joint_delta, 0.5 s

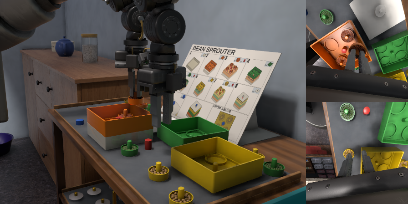R joints 120 37 -116 124 -70 16 -111, 446 -252 128, 0 0 -100, 96 27 0, 25. L joints 120 -7 -114 91 -61 30 58, 485 -35 147, 0 1 -100, 75 -66 -1, 10. Torso joints 644. Camera 99 -833 341, 47 85 -24, 88 -48 1

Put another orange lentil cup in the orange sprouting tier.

R503534488482487500455500 L448446493476518453499490
